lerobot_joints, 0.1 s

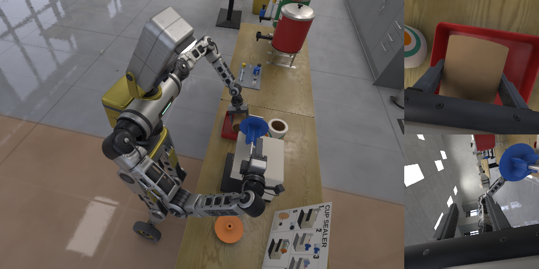R joints 50 8 -2 84 -77 95 45, 480 -52 494, -14 99 0, 0 0 -100, 46. L joints 49 87 -91 99 -80 25 -86, 363 423 81, 37 -26 -89, -93 -13 -34, 82. Torso joints 463. Base. Camera 449 -582 1134, -19 61 -77, 93 36 5
{"right_j1.pos": 50.2, "right_j2.pos": 7.8, "right_j3.pos": -2.1, "right_j4.pos": 84.5, "right_j5.pos": -76.6, "right_j6.pos": 94.6, "right_j7.pos": 44.6, "right_grip.pos": 42, "left_j1.pos": 48.8, "left_j2.pos": 87.4, "left_j3.pos": -91.0, "left_j4.pos": 99.5, "left_j5.pos": -80.1, "left_j6.pos": 25.0, "left_j7.pos": -85.7, "left_grip.pos": 75, "t1.pos": 463.2, "forward.pos": 0.0, "left.pos": 0.0, "turn_left.pos": 0.0}

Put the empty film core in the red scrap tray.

{"right_j1.pos": 50.0, "right_j2.pos": 7.8, "right_j3.pos": -2.1, "right_j4.pos": 84.5, "right_j5.pos": -76.6, "right_j6.pos": 94.6, "right_j7.pos": 44.4, "right_grip.pos": 42, "left_j1.pos": 50.6, "left_j2.pos": 83.5, "left_j3.pos": -97.1, "left_j4.pos": 95.2, "left_j5.pos": -77.7, "left_j6.pos": 20.7, "left_j7.pos": -88.6, "left_grip.pos": 65, "t1.pos": 464.7, "forward.pos": -0.1, "left.pos": 0.0, "turn_left.pos": 0.0}
